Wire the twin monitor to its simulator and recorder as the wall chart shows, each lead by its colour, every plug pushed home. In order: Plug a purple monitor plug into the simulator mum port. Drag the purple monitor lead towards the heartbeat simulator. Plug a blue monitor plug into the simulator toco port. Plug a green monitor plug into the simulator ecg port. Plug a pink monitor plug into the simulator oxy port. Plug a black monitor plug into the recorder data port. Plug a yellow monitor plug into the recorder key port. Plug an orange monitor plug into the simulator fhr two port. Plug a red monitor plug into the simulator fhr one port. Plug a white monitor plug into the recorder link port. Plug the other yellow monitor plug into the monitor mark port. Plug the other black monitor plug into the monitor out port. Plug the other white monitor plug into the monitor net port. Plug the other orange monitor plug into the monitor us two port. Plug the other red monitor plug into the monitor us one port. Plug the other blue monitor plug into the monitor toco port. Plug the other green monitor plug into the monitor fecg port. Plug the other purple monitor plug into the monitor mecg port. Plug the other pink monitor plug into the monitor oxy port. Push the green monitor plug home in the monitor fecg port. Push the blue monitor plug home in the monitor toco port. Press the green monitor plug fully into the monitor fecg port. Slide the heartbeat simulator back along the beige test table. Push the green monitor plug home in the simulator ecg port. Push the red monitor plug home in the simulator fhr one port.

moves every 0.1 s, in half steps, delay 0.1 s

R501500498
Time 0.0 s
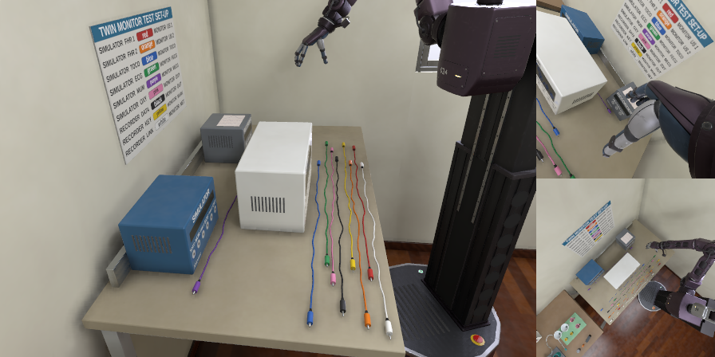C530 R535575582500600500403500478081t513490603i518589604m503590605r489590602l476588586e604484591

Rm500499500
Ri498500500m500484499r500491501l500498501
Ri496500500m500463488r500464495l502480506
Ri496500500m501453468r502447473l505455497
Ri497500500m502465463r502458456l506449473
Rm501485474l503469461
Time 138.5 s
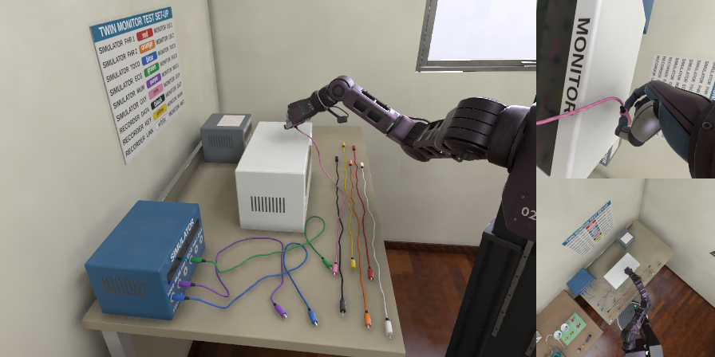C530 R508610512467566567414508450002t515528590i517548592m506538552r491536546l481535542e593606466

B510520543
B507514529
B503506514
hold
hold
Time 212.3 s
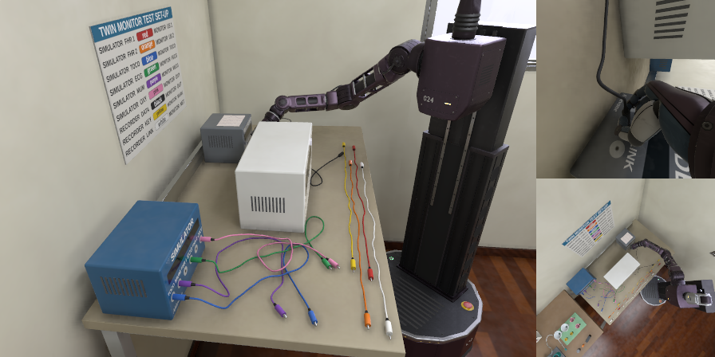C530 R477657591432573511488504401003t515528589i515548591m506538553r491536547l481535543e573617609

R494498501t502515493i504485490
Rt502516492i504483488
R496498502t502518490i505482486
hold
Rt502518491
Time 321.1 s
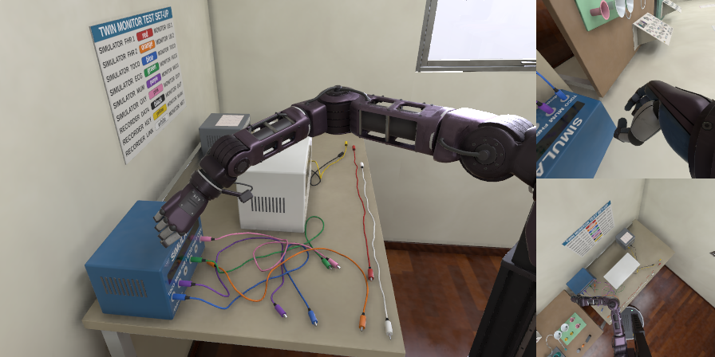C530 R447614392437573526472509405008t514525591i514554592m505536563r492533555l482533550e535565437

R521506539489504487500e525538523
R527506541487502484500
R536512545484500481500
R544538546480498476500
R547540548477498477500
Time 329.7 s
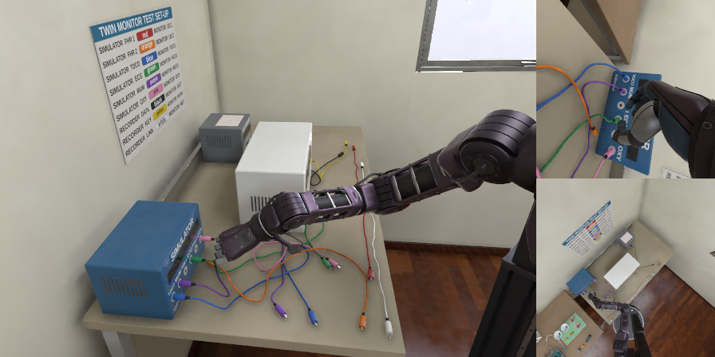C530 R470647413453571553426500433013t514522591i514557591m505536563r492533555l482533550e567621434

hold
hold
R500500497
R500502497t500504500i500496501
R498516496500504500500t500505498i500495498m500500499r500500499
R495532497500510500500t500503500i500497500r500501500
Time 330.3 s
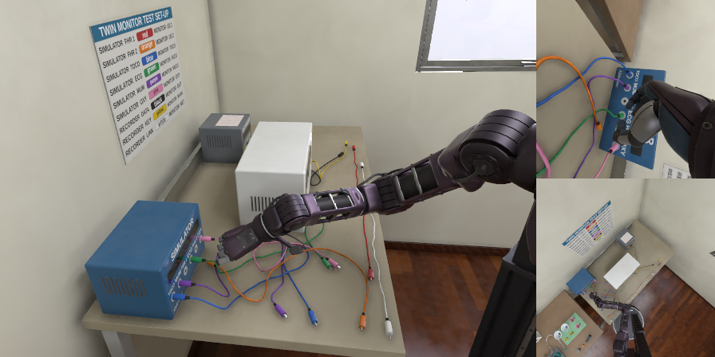C530 R470648415453570553425500433010t514523591i514555592m505536563r492533555l482533550e568622433

R491548496500514500500t500505498i501495498r500500499
R491556496500516500500t500500501i500500501r500500501
R493554495500514500500t501503498i501495498r500500499
R496546495500508500500t500498501i499502501m500500501r500500501
R500538497500504500500
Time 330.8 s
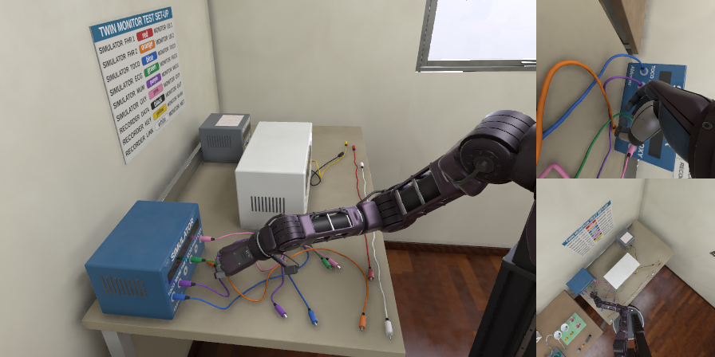C530 R468661414460571558418500443003t515528589i515550590m505536562r492534555l482533550e567629424

R501530498
R501516498
hold
hold
hold
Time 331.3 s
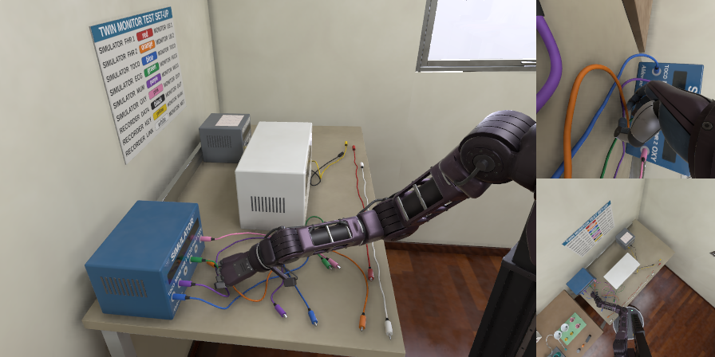C530 R468666414460571558417500444007t515526590i515553591m506536563r492534556l482533550e568631422

hold
hold
R500498500
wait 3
Rt500505500i501495500
hold
Ri501495500
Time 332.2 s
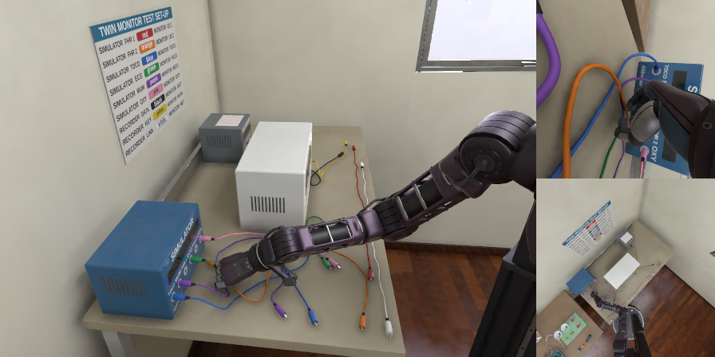C530 R468666414460571558417500444002t515529590i515550592m506536563r492534556l482533550e568631422

Rt500502500i500495500
Rt500502500i500495500
Rt500502500i500495500
Rt500503500i501495499
Rt500504500i501495499
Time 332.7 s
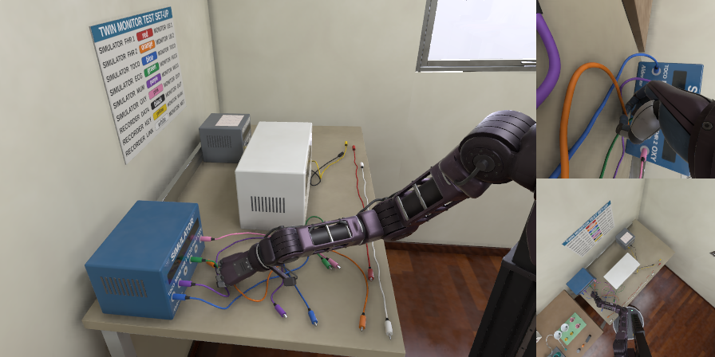C530 R468666414460571558417500444000t515531591i516544592m506536563r492534556l482533550e568631422

Rt500505499i501495498
Rt501505497i501495497m500500499r500500499
Rt501512493i502489492m500500498r500500498l500500498
Rt502517488i503484487m500500497r500500497
R501494498t502518488i503483487m500500497
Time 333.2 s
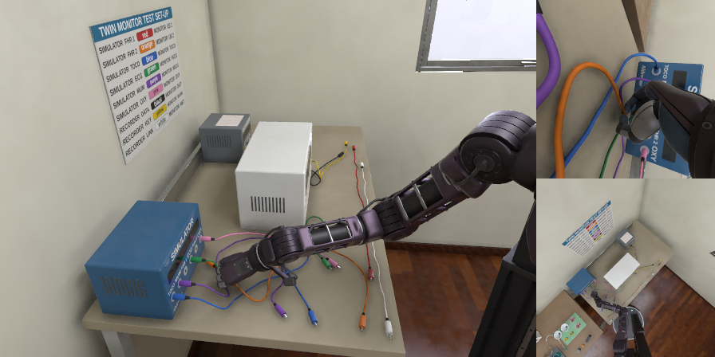C530 R468666414460571558417500444000t515532591i516544592m506536561r492534554l482533548e568631422

R505480496m500500497r500500498l501500498
R507462493m500500497r500500498
R510450493r500500498l501500498
R513448492m500500497r500500498l500500498
R520450489r500500498
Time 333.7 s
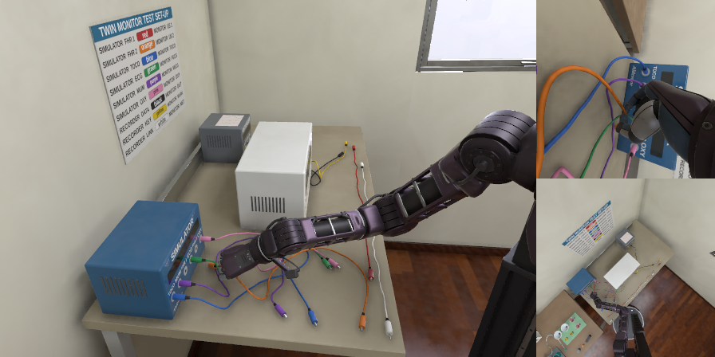C530 R470657413460571558418500443000t515532590i516544591m506536556r492533551l483533546e568629425

R529454484m500500497r500500498l500500498
R542468478r500501498l500501498e524510500
R551482473m500501498
R558494470r500501499
R555502471m500501499r500501499l500501500
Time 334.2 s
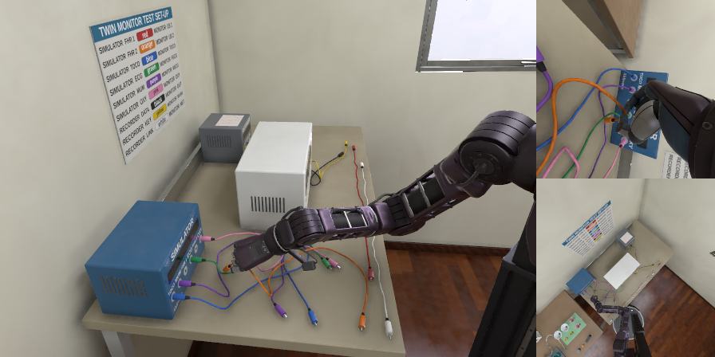C530 R481650408460571558418500443000t515532590i516544591m506537553r492534548l482534543e575631425

R539520479
R523536485
R510540490r499501499l500501499
R505536493
R501520496
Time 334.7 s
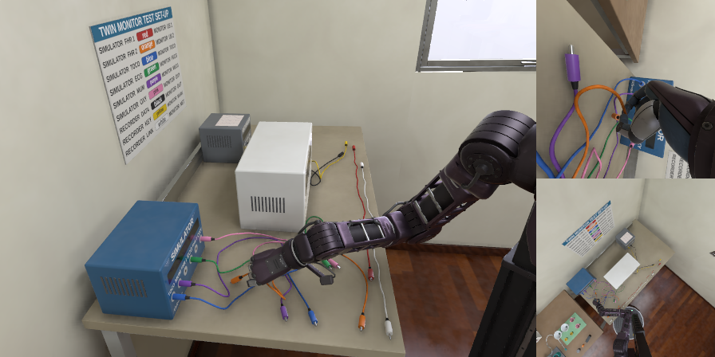C530 R487657404460571558417500444000t515532590i516544591m506538552r491536547l482535543e582634422

hold
Rr500501500
R501498498
R504500501
R510510510
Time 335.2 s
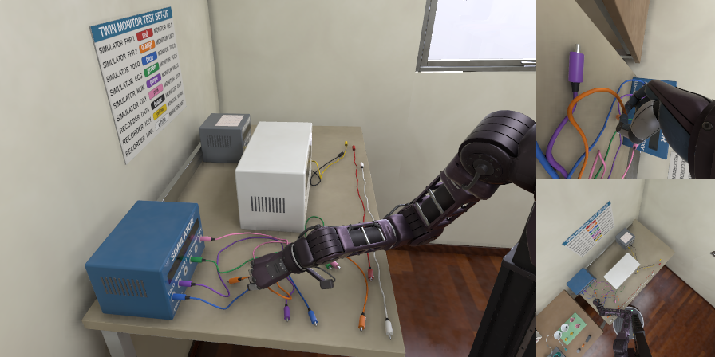C530 R487659404460571558417500444000t515532590i516544591m506538552r491536547l482536542e582635422

R517520517
R519526518
R516526516
R512526511
R508524506
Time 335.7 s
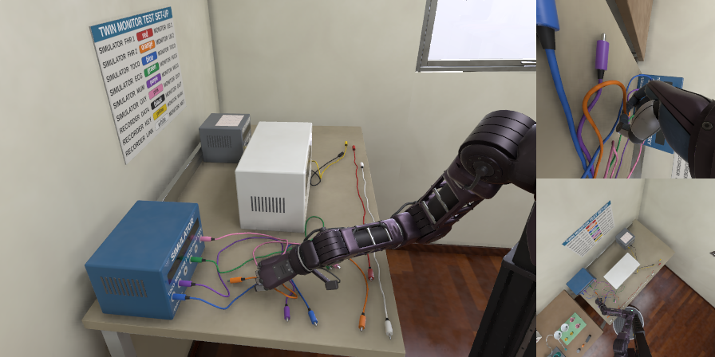C530 R491665409460571558417500444000t515532590i516544591m506538552r491536547l482536542e588634423

R504516501
hold
R501500498
hold
Rt502517490i503484489
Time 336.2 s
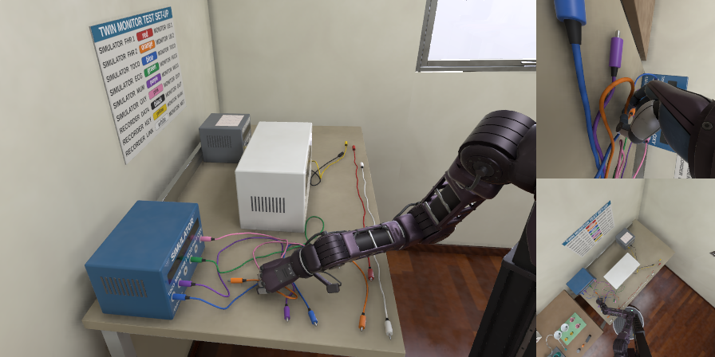C530 R492667409460571558417500444000t515532590i516544591m506538552r491536547l482536542e589634423

Rt501509494i502492494m500500503r500500501l500500501
Rt499497500i499506499m500498506r500498505l500499503
Rt499488501i498515500m500499506l501498506
Rt499485502i498516501r500498506l501498504
Rm500500505l500499502
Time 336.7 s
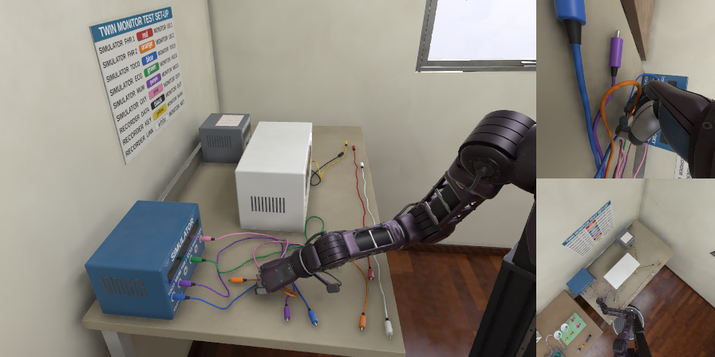C530 R492667409460571558417500444011t514523591i514556591m506536559r491534553l482534547e589634423

Rt500496499i500504500l500500501
Rt500500499r500500502l500500501
R501496498r500500501l500500501
R501482498l500500501
R498466499502500501500
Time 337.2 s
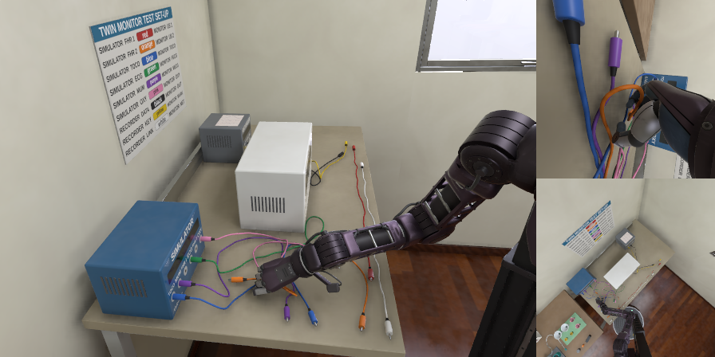C530 R492665409460571558417500444017t514519590i514560591m506536563r491534555l482533549e589634423

R490452503502494501500
R480446511503486502500l501500501
R465454522504472505500
R451470531504460505500
R447478533504458505500
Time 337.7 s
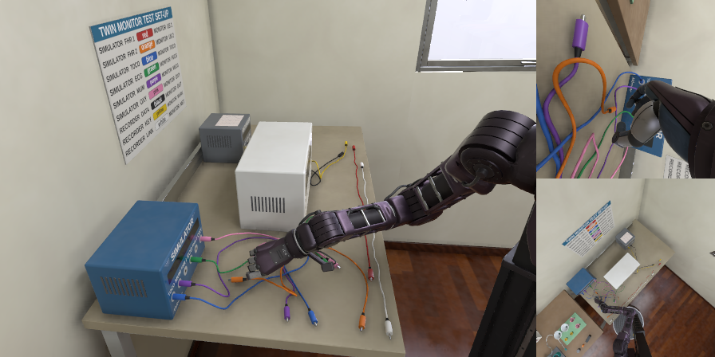C530 R484654413448568552429500430017t514519590i514560591m506536563r491534555l482533550e582624436

R453482528504464505500
R464486519503472502500
R475488514503480502500
R487494508502488501500
hold
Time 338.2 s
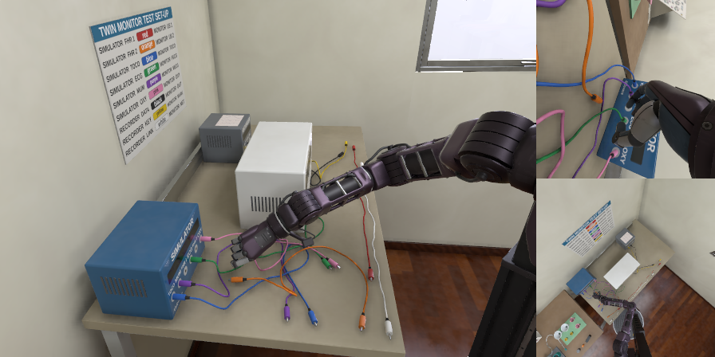C530 R475651418436565540447500415017t514519590i514560591m506536563r491534556l482533550e574608447

R500500497500500500500
hold
hold
hold
R501500498500498500500t500501500i500499500
R501506496500490500500t500502500i500498500
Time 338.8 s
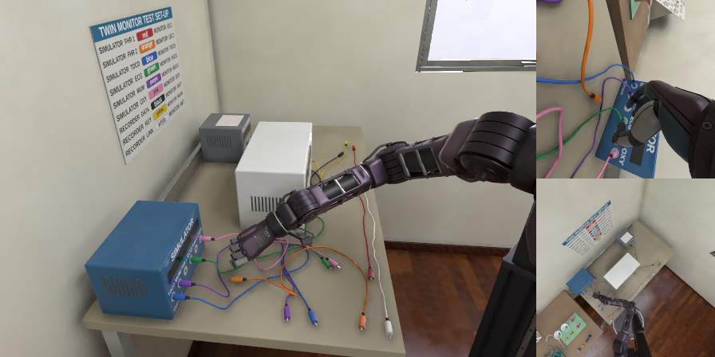C530 R475651418436565540447500415017t514519590i514560591m506536563r491534556l482533550e574607448

R499514494500478500500t501507498i501493498m500500498r500500498l500500499
R497526490500466500500t500502499i500498499m500501500r500501500l500499500
R496532488500458500500t501508498i501493498m500500498r500500498l500500499
R495536487500454500500t500499500i500499500m500500501r500500501l500500501
R495538487501454498500t500505499i501493498m500500498r500500499l500500499
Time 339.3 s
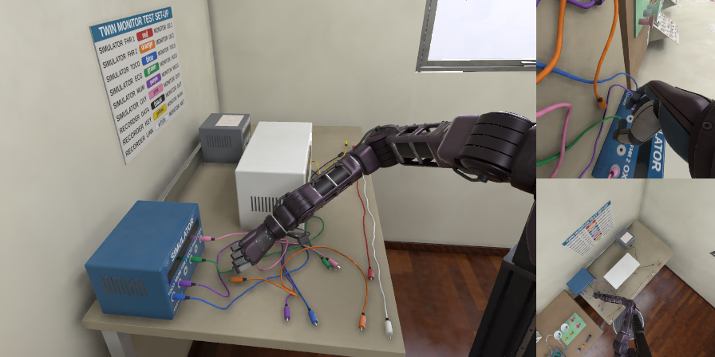C530 R474657416427565522471500404007t515526589i515554590m506536561r492534554l482533549e561590451

R496540488501462498500t499497502i499503502m500500501r500500501l500500501
R499538492498474499500
R500532497500486500500t500496501
R501526498
R502516497
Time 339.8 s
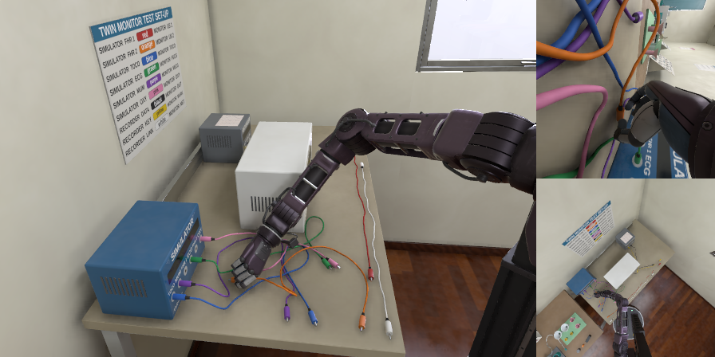C530 R473667414424565503496500400011t514523590i514556592m506536562r492534555l482533550e549587445

hold
hold
Rt501505500i501495500
hold
Ri501495500
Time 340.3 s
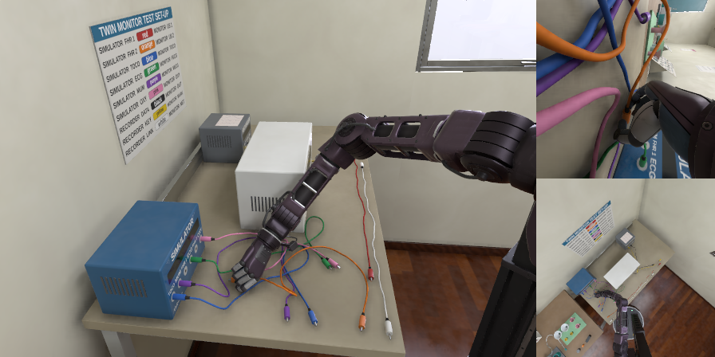C530 R473668413424565503496500400007t514526590i515553592m506536562r492534555l482533550e548588445

Ri500495500
Ri500495500
Rt500502500i500497500
Rt500504497i501494496m500500499r500500499l500500499
Rt502512493i503487491m500500497r500500497l500500498
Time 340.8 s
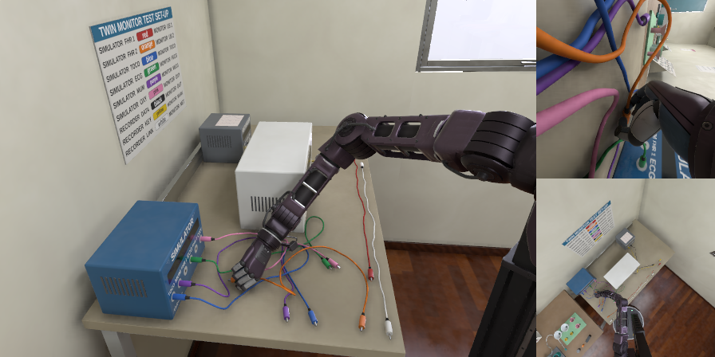C530 R473668413424565503496500400003t515528590i515549592m506536562r492534555l482533550e548588445

R503498500t502518489i504482487l501500498
R503486500i504483489m500500497l501501498
R501470498t502515492i503485491m500500497r500500498l501501498
R501456498t501510496i502491496m500501498r500500498
R503452495t501511495i502491495m500501498r500500498l500500498
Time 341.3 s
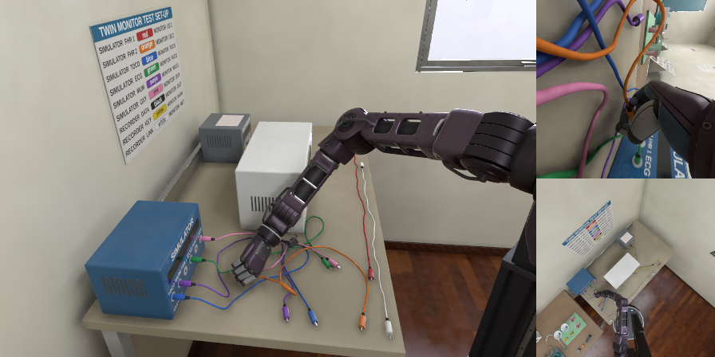C530 R473663414425566504496500400000t516533588i517542589m506537555r492534551l482534547e549583447

R503458492498498499500t501512494i502490494r500500498l500500498e515478513
R501466498t501514491i503488491r500500498e524500515
R499480502500502500500t501513492i503489492r500501498l500500498
R499492502502502501500t501513493i502489493r500501498
Rl500501498
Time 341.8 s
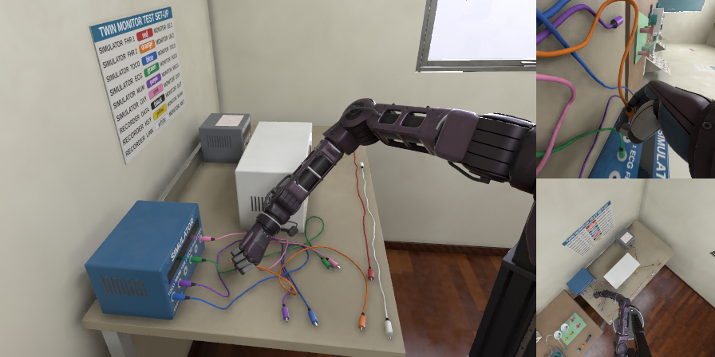C530 R473656414425566503496500400000t516533589i516541590m506538553r492534548l482534544e553581449

Ri503488492r500501499
Rt501514492
hold
Ri503487491r499501499e504508501
Re517518504
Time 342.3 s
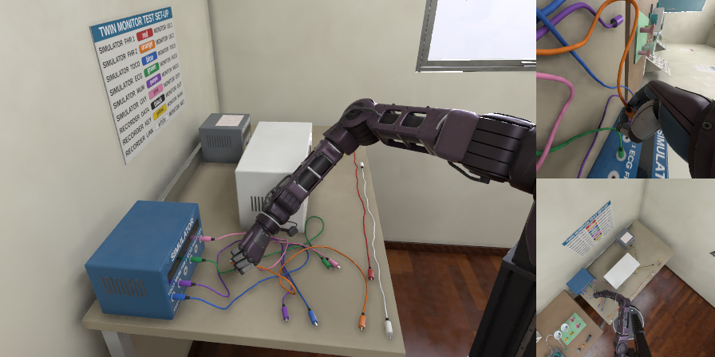C530 R473656413425566503496500400000t516534590i516541591m506538553r492536547l482535543e553581449

Re521522505
Rt501515491e518526503
R502498497e516526502
Re519526501
Ri503487490e517528500
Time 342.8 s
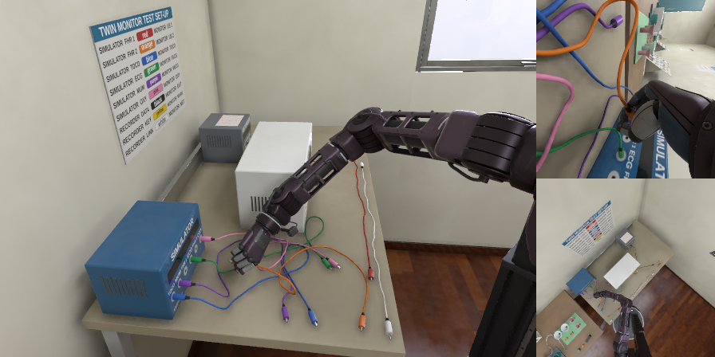C530 R473656413425566503496500400000t515534591i516541591m506538553r491536547l482535543e558588450

Re518532498
Re520534497
Re521538495
Re523542492
Re525548489
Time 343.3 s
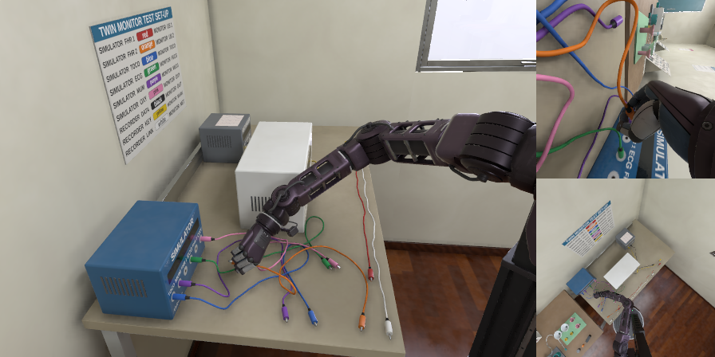C530 R473656413425566503496500400000t515534591i516541591m506538553r491536547l482535543e563597450

Re524556483
Re525564476
Re524570466
Re521574456
Re514572449
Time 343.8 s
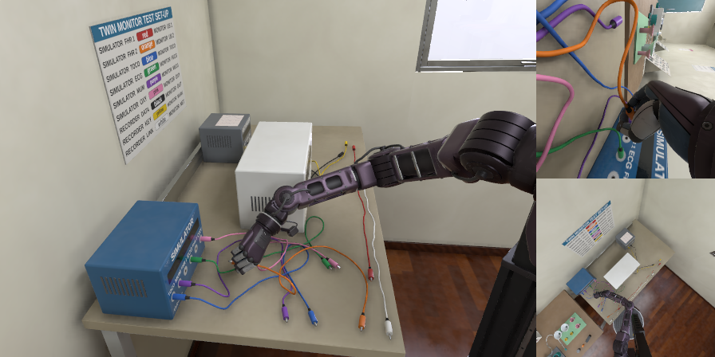C530 R473656413425566503496500400000t515534591i516541591m506538553r491536547l482535543e570613443

hold
Re500520483
hold
hold
hold
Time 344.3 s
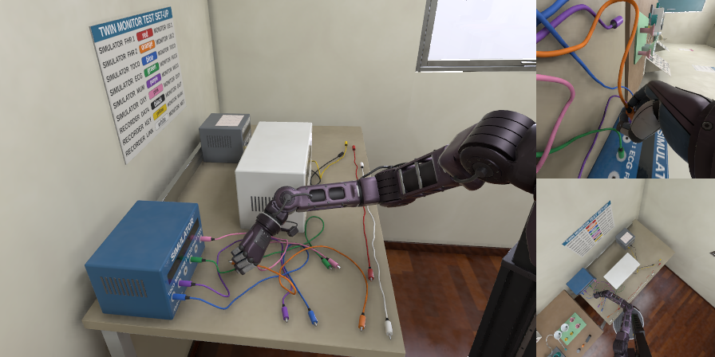C530 R473656413425566503496500400000t515534591i516541591m506538553r491536547l482535543e571619438

R503514500
R503530502
R505542503
R506544502t501513492i503488491
R506538499t501515491i503487490
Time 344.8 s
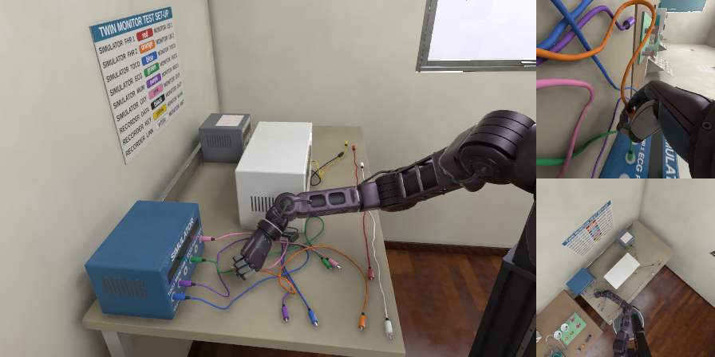C530 R474664414425566503496500400000t515534591i516541591m506538553r491536547l482535543e571622435

R501528498
R501516498
hold
Rt502515490
hold
Rt502514491
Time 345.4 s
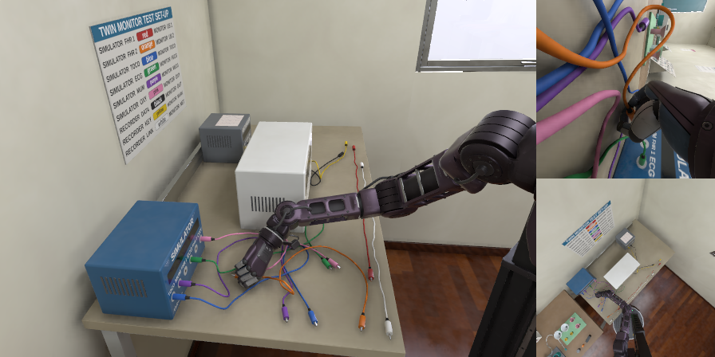C530 R474668414425566503496500400000t515534591i516542591m506538553r491536547l482535543e571624433

Rt501508494i502493494m500500502r500500501l500500501
Rt499496499i499506499m500499503r501498505l501499504
Rt499488500i498516500m500499508l501498506
Rt499487501i498516501m500499505r500499507
R500498497i499513500m499500505l500499503
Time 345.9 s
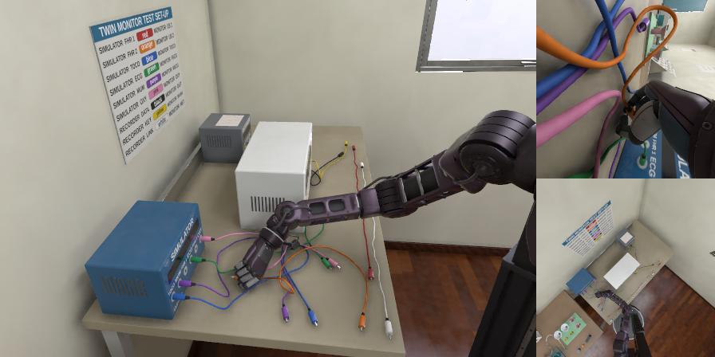C530 R474668414425566503496500400009t514525590i514555592m506537559r492534552l482533548e571624433

Ri499505500m499500505r500500503
Ri500501500m500500503l500500501
Ri500498500l500500501
hold
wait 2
R501480498
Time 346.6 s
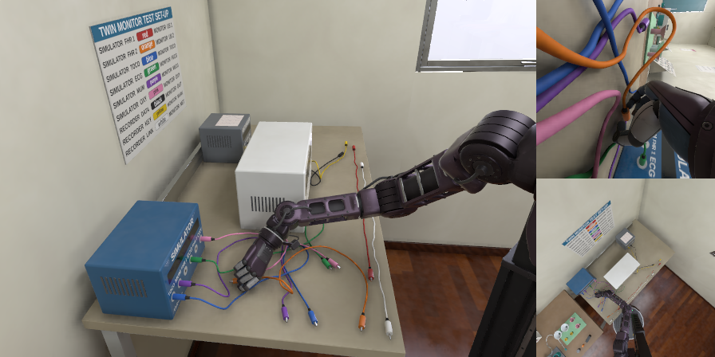C530 R474668414425566503496500400014t514521591i514558591m505537562r492534555l482533550e571624433

R501458498500496500500
R502438497499486502500
R502434497499476502500
R502440497500474500500
R501454498500478500500
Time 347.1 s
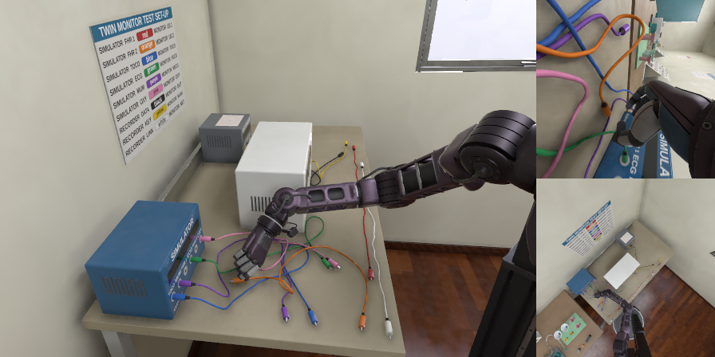C530 R475656414424565494507500400014t514521591i514558591m505537562r492534555l482533550e569617439

R501476498500488500500
hold
hold
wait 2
R501500496
hold
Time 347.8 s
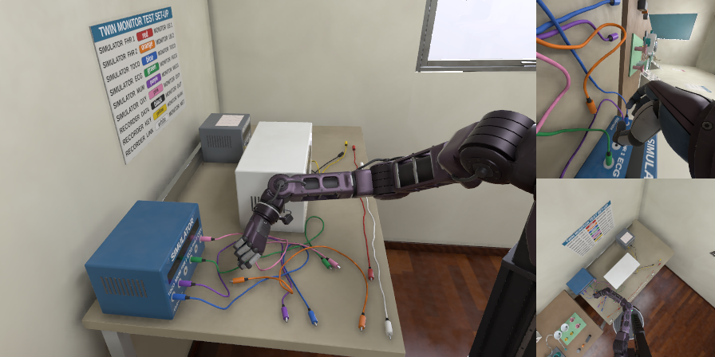C530 R475651414425565489514500401014t514521591i514558591m505537562r492534555l482533550e568615440

hold
hold
R500514497500498500500t500502499i500498499
R500532497500496500500t501506498i501494498m500500498r500500498l500500499
R500546497500496500500t500502499i500498499m500500499r499500500l501500500
R500554497501494498500t501506498i501495498m500500498r500500498l500500499
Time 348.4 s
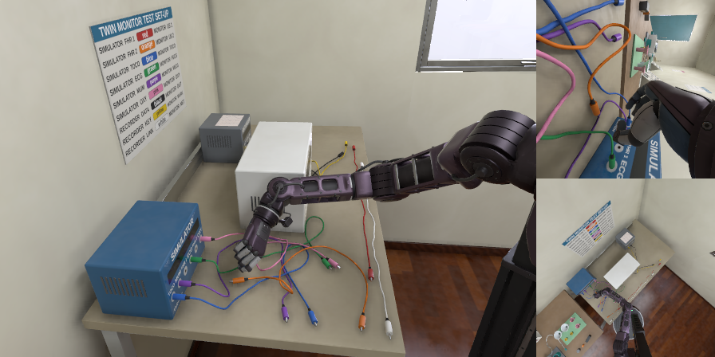C530 R475656413425565487516499401009t514524590i515555590m505537561r492534555l482533549e567617438

R500550497t500498501i500502502m500500501r500500501l500500501
R500540497
R502532497
R502526497
R501516498
